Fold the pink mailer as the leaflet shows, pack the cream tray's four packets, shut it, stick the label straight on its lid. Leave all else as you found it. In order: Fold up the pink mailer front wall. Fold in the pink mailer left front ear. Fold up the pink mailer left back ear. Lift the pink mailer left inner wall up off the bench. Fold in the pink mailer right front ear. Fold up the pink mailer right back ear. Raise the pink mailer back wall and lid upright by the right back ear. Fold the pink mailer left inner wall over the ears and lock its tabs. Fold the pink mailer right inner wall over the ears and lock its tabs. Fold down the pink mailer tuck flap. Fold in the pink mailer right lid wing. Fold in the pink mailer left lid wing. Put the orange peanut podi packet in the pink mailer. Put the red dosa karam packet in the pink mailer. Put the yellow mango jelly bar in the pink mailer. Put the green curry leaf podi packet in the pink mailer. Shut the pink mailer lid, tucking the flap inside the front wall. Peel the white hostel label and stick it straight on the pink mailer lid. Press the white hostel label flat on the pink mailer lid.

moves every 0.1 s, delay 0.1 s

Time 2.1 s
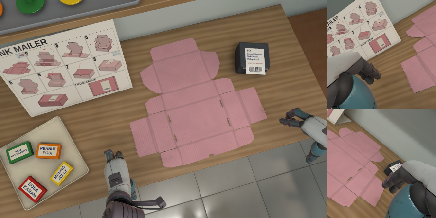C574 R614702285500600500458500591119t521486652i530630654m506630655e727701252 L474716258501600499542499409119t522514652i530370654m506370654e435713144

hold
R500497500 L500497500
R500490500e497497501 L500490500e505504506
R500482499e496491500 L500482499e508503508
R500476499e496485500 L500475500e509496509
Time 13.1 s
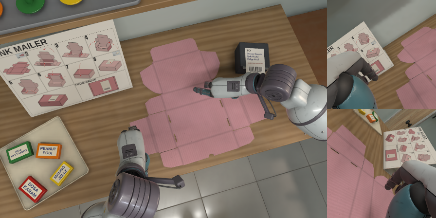C574 R554719333492594533400493497086t521486652i522629653m509554593e675702264 L486691274500600499529499404086t522514652i522370653m508446593e443705173

R508506488488491494500
R507503488489492495500
R506501489490492496500
R505499490491493497500
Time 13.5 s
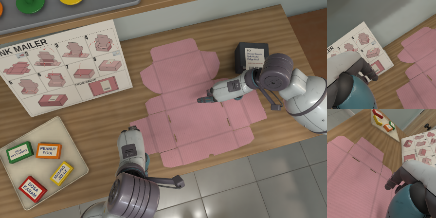C574 R557722327498599515401500484086t521486652i522629653m509554593e671700266 L486691274500600499529499404086t522514652i522370653m508446593e443705173

R505499492492494497500
R504499493494494498500e495493503
R503498494495495499500
R502498496496497499500
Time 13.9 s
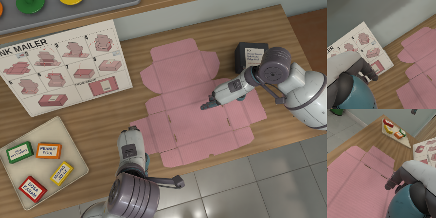C574 R559721323501600504403502474086t521486652i522629653m509554593e668698267 L486691274500600499529499404086t522514652i522370653m508446593e443705173

R501500497
R500500498499499499500
hold
R500500500
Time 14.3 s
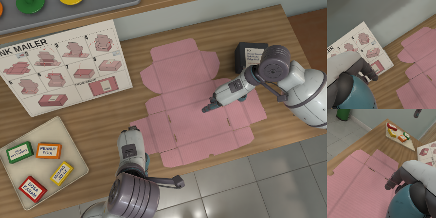C574 R560721321502600501404502471086t521486652i522629653m509554593e668697268 L486691274500600499529499404086t522514652i522370653m508446593e443705173

hold
hold
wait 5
Le495492496
Le488480490
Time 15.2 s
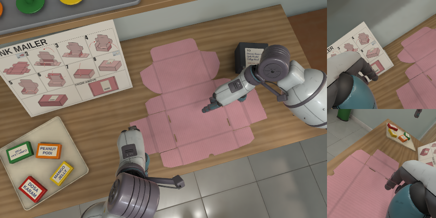C574 R560721321502600500404502471086t521486652i522629653m509554593e667697268 L486691274500600499529499404086t522514652i522370653m508446593e443705173

Le485473486
Le485472485
Le487472486
Le488473487
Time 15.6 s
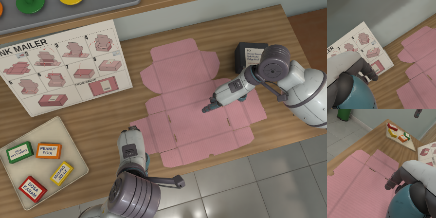C574 R560721321502600500404502471086t521486652i522629653m509554593e667697268 L486691274500600499529499404086t522514652i522370653m508446593e438695168

L500500500e489473487
Le491478488
hold
hold
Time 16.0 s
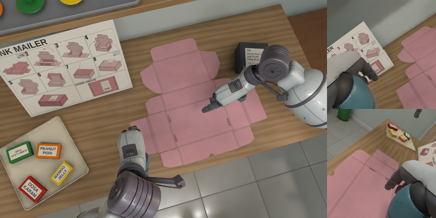C574 R560721321502600500404502471086t521486652i522629653m509554593e667697268 L486691274500600499529499404086t522514652i522370653m508446593e433684163

hold
hold
hold
hold
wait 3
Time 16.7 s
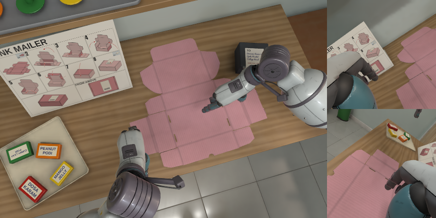C574 R560721321502600500404502471086t521486652i522629653m509554593e667697268 L486691274500600499529499404086t522514652i522370653m508446593e433684163

R500504500t500501500i500492502 L513508500502502500500t500499500i500508502
R500507500t500504501i500489502 L526515500505504501500t500496501i500512502
R500510500t500507501i500487501 L532519500506505501500t500493501i500513501
R500509500t500509501i500488500 L531518500507505501500t500490501i500511500
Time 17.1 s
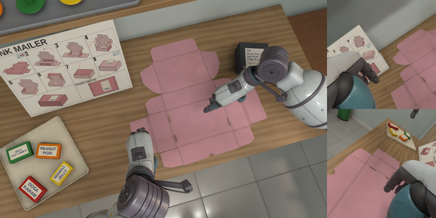C574 R560723321502600500404502471078t522489652i522620654m509554593e667698267 L493695274499600504526504403078t522511652i522380654m508446593e433686163

R500509500t500511500i500489500 L530519500506504501500t500489500i500510500
R500509500t500511500i500490500 L530519499506504501500t500489500i500510500e503511501
R500509500t500511500i500490494 L530519500506505501500t500490500i500511494
R500509500t500511500i501490488 L531519500507505501500t499490500i501511488
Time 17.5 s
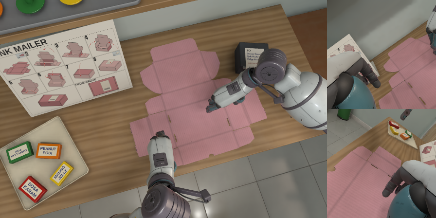C574 R560727321502600500404502471058t522502653i522606654m509554593e668700267 L506703274498599513519513403058t522498653i522394654m508446593e435692164

R500510500t500510498i501495492 L531519500507505501500t500490498i501505493
R500509500t501510491i501497493 L530519500506505501500t501489491i501503493
R500509500t502509491i500499499 L530519500506505501500t502491491i500501499
R500509500t501506501i501494498m500500498 L531519499506505500500t501495501i501506497m500500498e507516505
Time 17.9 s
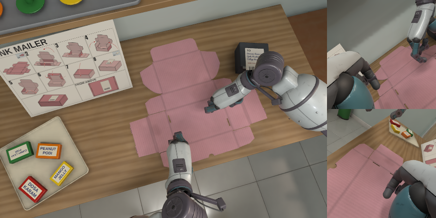C574 R560731321502600500404502471039t523516648i523597643m509554593e668702266 L519711275498597522512522403039t523484648i523403643m508446593e438699166

R501509500t499496504i500500499m499500500 L529520499506504500500t499504504i500500498m500501500e507516504
R501509500t500500496 L527522500506504501500t500500496i500499499m500500501
R500509500t499504495i500499500m500500501 L523526500505504501500t499496495i500501500m500500501
R500510500t500512495i501492499m500500496 L518530500504503500500t500488495i501508499m500500497
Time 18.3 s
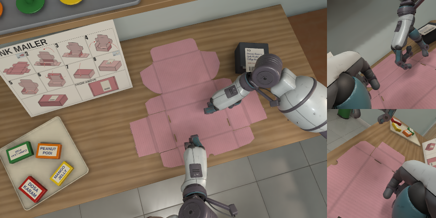C574 R560735321502600500404502471037t523518647i523596642m508554593e668704265 L531720275498595531506531405037t523482647i523404642m508446593e441706168

R500509500t499499497i500501500m501500500 L512533500503502500500t500500497i500499500m500499500
R500508500t500498499i500502500m500500501 L506532500t500501499i500499500m500500501e503515492
R500505500t500501499i500499499m500500499 L502521500t500499499i500501499m500500498
Rt501498497i500502500m500500501 Lt500502497i499497500m500500501
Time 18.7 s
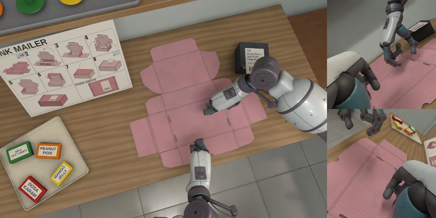C574 R560738321502600500404502471034t522521643i523594642m509554592e668706265 L535733275499594534503534406033t523479643i523406642m508445593e444714166

Rm500500501 Lm500500501
Li499496501
R499501500 L500502500i500499500
R498509500 L498515499
